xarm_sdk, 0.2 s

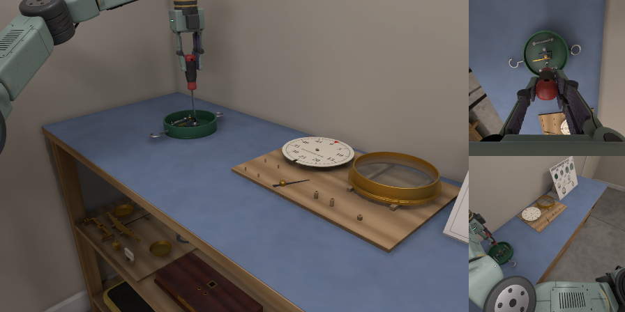R 816 195 208, 0 0 -100, 99 -14 0, 31. Base. Camera 201 -767 444, 56 71 -42, 77 -63 -3
arm.set_servo_cartesian([816.4, 195.2, 207.5, 179.8, -0.2, 81.7])
arm.set_gripper_position(221)
base.move(0.0, 0.0, 0.0)

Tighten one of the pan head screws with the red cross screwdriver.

arm.set_servo_cartesian([816.6, 195.4, 206.6, 179.8, -0.1, 104.4])
arm.set_gripper_position(155)
base.move(0.0, -0.1, 0.0)
